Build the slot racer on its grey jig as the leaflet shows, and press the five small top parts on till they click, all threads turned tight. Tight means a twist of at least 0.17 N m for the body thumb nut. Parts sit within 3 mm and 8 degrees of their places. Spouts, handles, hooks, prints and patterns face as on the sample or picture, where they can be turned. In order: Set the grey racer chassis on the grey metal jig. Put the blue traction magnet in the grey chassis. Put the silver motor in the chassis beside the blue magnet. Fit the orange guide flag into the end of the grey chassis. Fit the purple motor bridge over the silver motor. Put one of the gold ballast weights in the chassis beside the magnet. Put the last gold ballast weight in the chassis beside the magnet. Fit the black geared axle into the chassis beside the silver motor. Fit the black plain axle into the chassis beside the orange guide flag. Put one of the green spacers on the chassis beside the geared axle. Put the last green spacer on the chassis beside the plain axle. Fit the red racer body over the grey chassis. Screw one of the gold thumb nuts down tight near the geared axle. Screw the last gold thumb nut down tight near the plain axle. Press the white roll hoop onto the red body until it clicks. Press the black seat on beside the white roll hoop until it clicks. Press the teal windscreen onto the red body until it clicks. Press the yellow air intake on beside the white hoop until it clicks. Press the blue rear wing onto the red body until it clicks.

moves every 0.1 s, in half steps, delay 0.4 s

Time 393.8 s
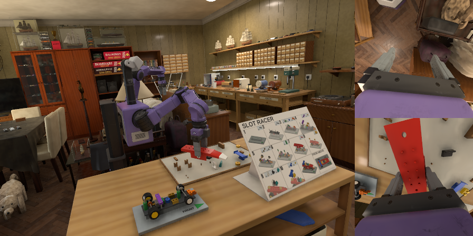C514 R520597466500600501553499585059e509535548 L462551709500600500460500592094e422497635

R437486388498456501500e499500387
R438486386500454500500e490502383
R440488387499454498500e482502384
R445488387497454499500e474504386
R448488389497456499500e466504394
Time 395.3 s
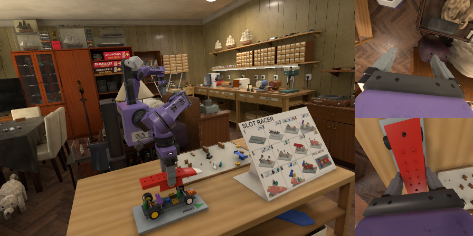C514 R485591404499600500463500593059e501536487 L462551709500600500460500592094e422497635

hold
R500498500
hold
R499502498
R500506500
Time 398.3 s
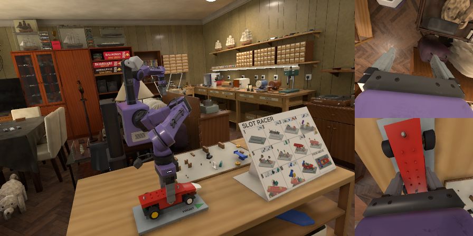C514 R483605401500600499462501592059e501542483 L462551709500600500460500592094e422497635

R500488500
R500472500
R500454500
R502444504500500500460e496482506
R519448524500502500460e510480526
R540460550500502500473e525480552
R564480578500504500500e540482578
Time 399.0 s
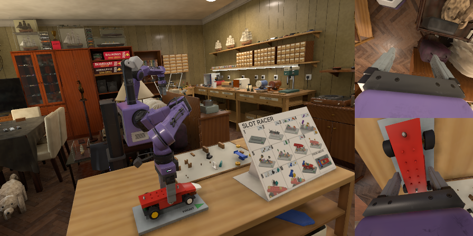C514 R483603400500600499462501592072e501541483 L462551709500600500460500592094e422497635

R579496593501504502500e545490594
R585506601503506501500e543494602
R586510603e535496605
R584510604502506499500e528498604
R584510604e520498606
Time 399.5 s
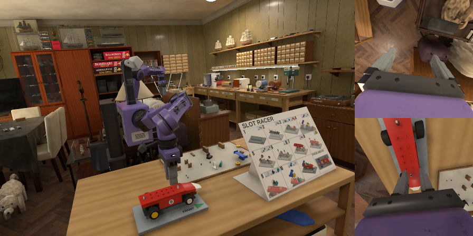C514 R489593408500600499463501593030e504536491 L462551708500600500460500592094e422497635

R586508603502506499500e514502602
R586508605502506499500
R586510605503506501500
R586510605503506501500e495502589
R586508603e490504585
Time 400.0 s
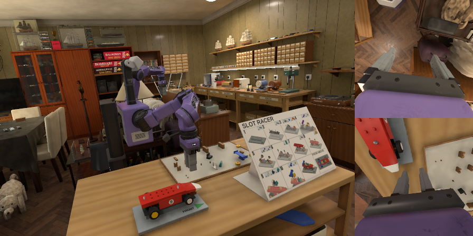C514 R508595430500600499467501594030e512536515 L462551709500600500460500592094e422497635

R586508603500504500500e487506579
R586508603500506500500e484504572
R586510603502506499500e484506563
R586510603502506499500e483506557
R586508603502504499500e482506551
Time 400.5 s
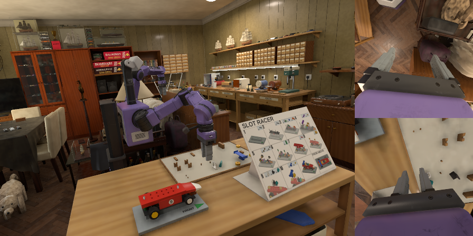C514 R528597454499600499471500596030e512537536 L462551709500600500460500592094e422497635

R585508601502504499500e483506544
R585508601502504499500e486508536
R585508601502506499500e488508530
R586508603e493508521
R586508603500506500500e496510515
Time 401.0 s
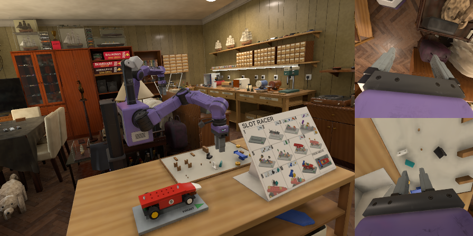C514 R547599477499600499475500597030e509538551 L462551709500600500460500592094e422497635

R585508601e500512509
R579508595502506499500e504514503
R571508588
R558508570501504497500
R546510553
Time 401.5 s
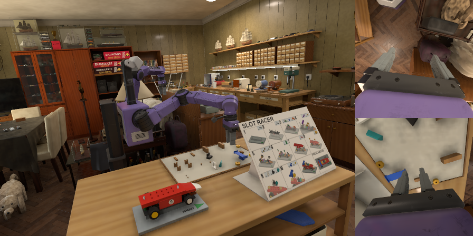C514 R567601500499600500479500598030e507540557 L462551709500600500460500592094e422497635

R529516533
R517522521
R509516509
hold
hold
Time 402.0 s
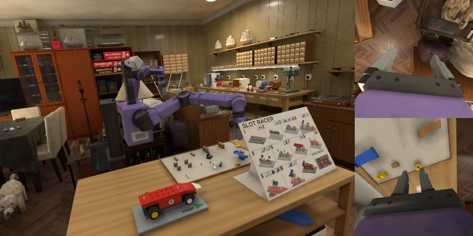C514 R582603518499600500482500598030e508543557 L462551709500600500460500592094e422497635

R500500500
hold
R498502501
R496508500
R493516499
R488528497e497514512
R484536499e497520517
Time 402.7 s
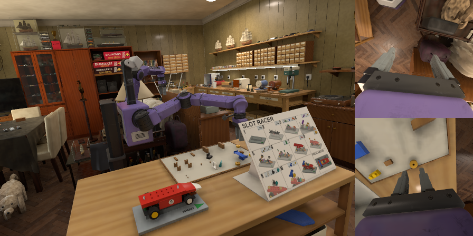C514 R585606521500600500482500598030e509545556 L462551709500600500460500592094e422497635

R486538498e497522517
R493534499
R497526499
R500520500
hold
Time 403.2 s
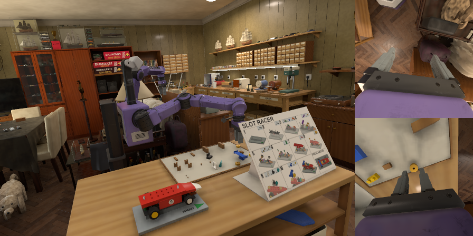C514 R583610521500600500482500598030e508547559 L462551709500600500460500592094e422497635

R500506500
hold
R500500500501500502489
hold
R500500500500500500500
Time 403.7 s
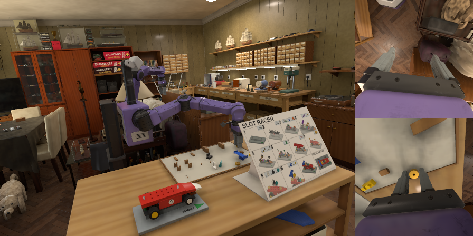C514 R582616521500600500482500598030e509550560 L462551709500600500460500592094e422497635

hold
R498494501500500500495
R498482501
R496468497
R494454492
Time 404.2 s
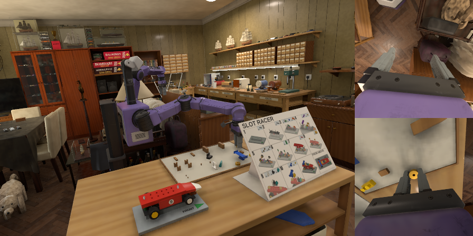C514 R582616520499600500482500598023e509550559 L462551709500600500460500592094e422497635

R476452474
R451462446500498500500e486478509
R428476421500496500500e486482511
R415482408500496500500e487486511
R411486403500496500500e494484501
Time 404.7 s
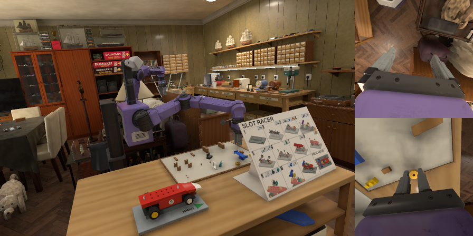C514 R581612520499600500482500598022e508547559 L462551709500600500460500592094e422497635

R410486401498496501500e500486491
R409486400498494501500e504486485
R409486400e507488479
R409488400499496503500e512490470
R409488400499496503500e516492464
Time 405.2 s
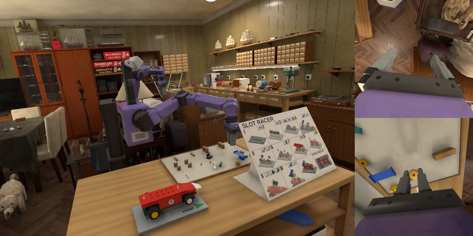C514 R566605504500600501480499598022e505542561 L462551709500600500460500592094e422497635

R410488401498494501500e517490456
R410486401e518490451
R410486401500496500500e520492441
R408486402500496500500e521494434
R410488401500496500500e518494427
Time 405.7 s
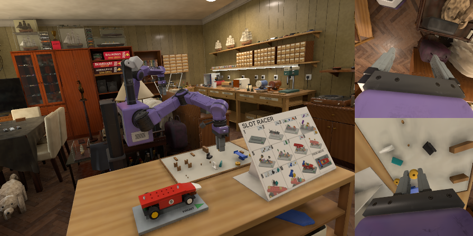C514 R546602482500600500476500597022e507539555 L462551709500600500460500592094e422497635

R410488401498496501500e516496423
R410488401498494501500e513496416
R410486401e509496409
R410486401498496501500e504496403
R410486401498496501500e498498399
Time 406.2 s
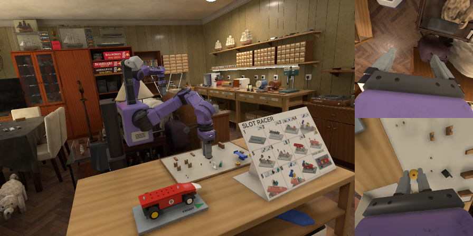C514 R526599460500600501473500596022e511537542 L462551709500600500460500592094e422497635

R410488401498496501500e490498396
R410488401498494501500e482498395
R410486401e474500392
R412486401498496501500e465502392
R412486401498496501500e457504394
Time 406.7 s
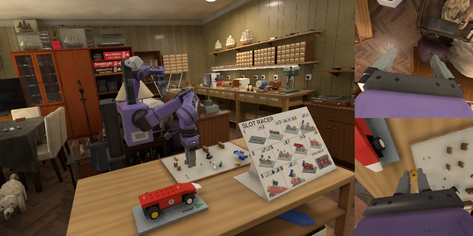C514 R505596437500600500469500595022e513536521 L462551709500600500460500592094e422497635

R412486401498494501500e448506394
R413486404e444510398
R419488411499496498500e439514407
R431492422497496499500
R445496438
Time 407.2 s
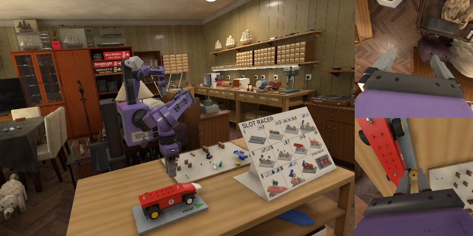C514 R485594415499600500466499594022e506535496 L462551709500600500460500592094e421497635

R462502454498498501500
R476510469
R488514484
R495510494
R499504498
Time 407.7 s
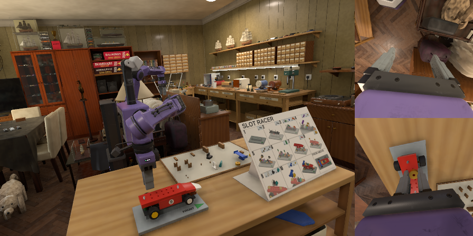C514 R467592397500600500462499593022e493538477 L462551709500600500460500592094e422497635

hold
hold
R500506500
R502512499
R503514501
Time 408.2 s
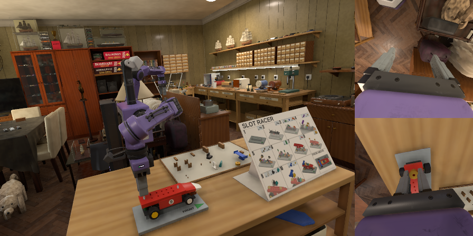C514 R464594393499600500462500592022e490540473 L462551709500600500460500592094e422497635

R501512502
R500512500
R500512500500502500500
R500510500500516500500
R500504500500536500500
R500502500500570500500e500502500
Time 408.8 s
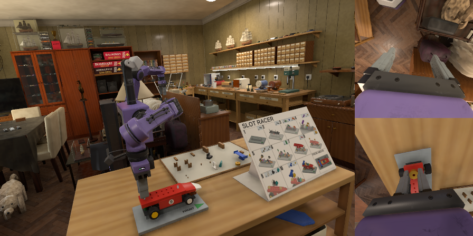C514 R464596393499600500462500592022e490541473 L462551709500600500460500592094e422497635

R500502500500598500500
R500502500500618500500
R500502500500624500500e498496501
R500502500500626500500
R500502500500626500500
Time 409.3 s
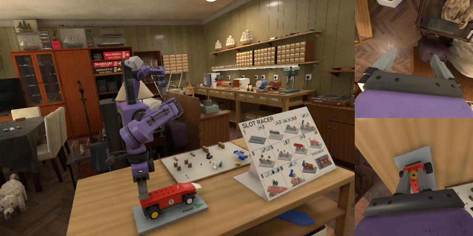C514 R464597393499600500482500598022e490541472 L462551709500600500460500592094e422497635

R500502500500626500500e498498501
R500502500500626500500
R500502500500626500500
R500502500500624500500e500500500
R500502500500624500500
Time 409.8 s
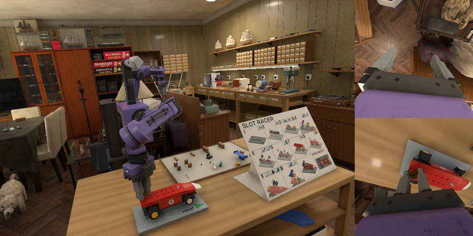C514 R464597393500600501569500573022e489540472 L462551709500600500460500592094e422497635

R500502500500626500500
R500502500500626500500
R500502500500626500500e501498502
R500500500500626500500
R500500500500626500500
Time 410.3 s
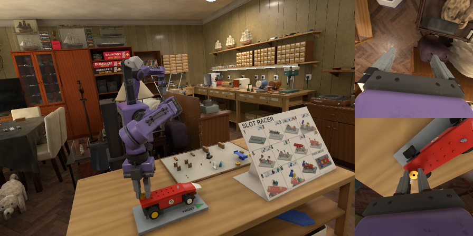C514 R464598393500600501599500484022e489539472 L462551709500600500460500592094e422497635

R500500500500626500500e501500502
R500500500500624500500
R500500500500624500500
R500500500500626500500
R500500500500626500500e500500500
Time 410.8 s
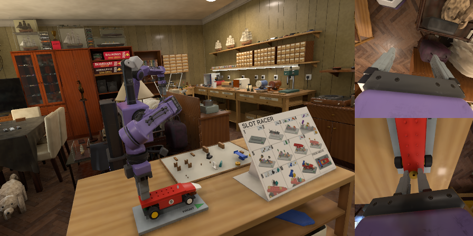C514 R464598393501600500541500409022e489538473 L462551709500600500460500592094e422497635

R500500500500622500500
R500500500500600500500
R500500500500576500500
R500500500500542500500
R500500500500520500500
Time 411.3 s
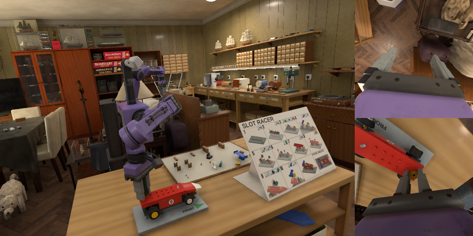C514 R464598393500600500448500415022e488537473 L462551709500600500460500592094e422497635

hold
hold
hold
R500500500500500500510
hold
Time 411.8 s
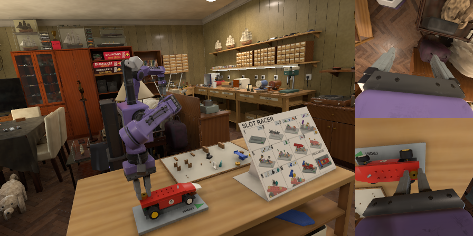C514 R464598393500600500412500453022e488537473 L462551709500600500460500592094e421497635

hold
hold
R500500500500490500500
R500498500500474500500e504506498
R500498500500446500500
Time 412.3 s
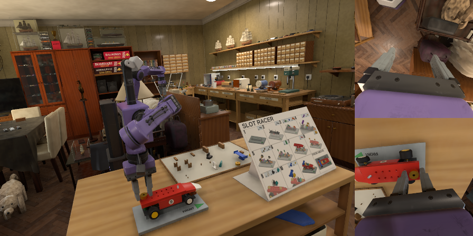C514 R464598393500600500411500454032e488537473 L462551709500600500460500592094e421497635

R500498500500414500500
R500500500500388500500
R500498500500376500500e500502500
R500498500500374500500
R500500500500372500500e502506499
R500500500500372500500
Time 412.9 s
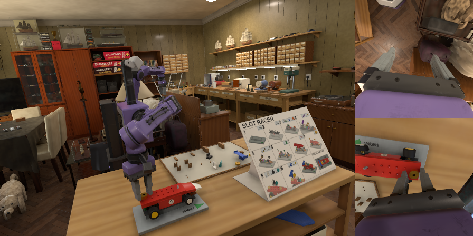C514 R464598393500600500428500430032e489538473 L462551709500600500460500592094e422497635

R498500501500372500500e502506499
R498500501500372500500
R498500501500372500500
R500500500500372500500e502504499
R500500500500374500500
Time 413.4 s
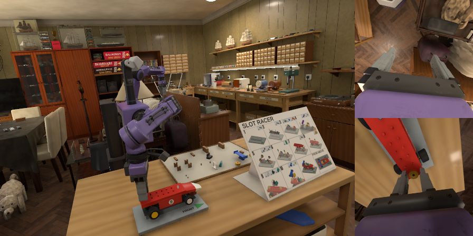C514 R464597392500600500518500402032e489538473 L462551709500600500460500592094e422497635

R501500502500374500500
R500500500500372500500e504508498
R500500500500372500500
R500500500501372502500
R500500500501372502500
